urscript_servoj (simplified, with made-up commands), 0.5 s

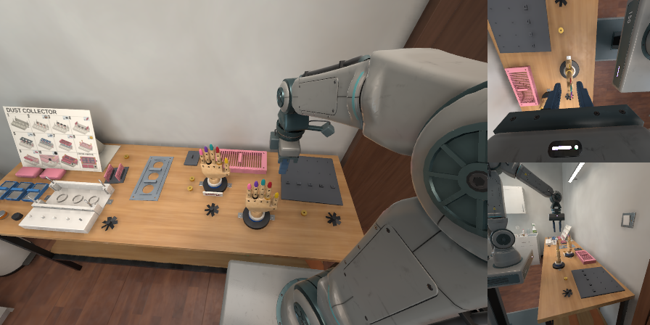R joints -27 -2 -12 122 -1 60 103, 393 86 341, 0 0 -100, -100 -4 0, 30. Torso joints 555. Base. Camera 1 158 784, 66 7 -75, 10 -99 0
servoj([-0.4684, -0.0422, -0.2117, 2.1372, -0.0099, 1.0441, 1.7938])
rq_move(185)
set_torso([0.555])
set_base([0.000, 0.000, 0.0000])

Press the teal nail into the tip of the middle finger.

halt
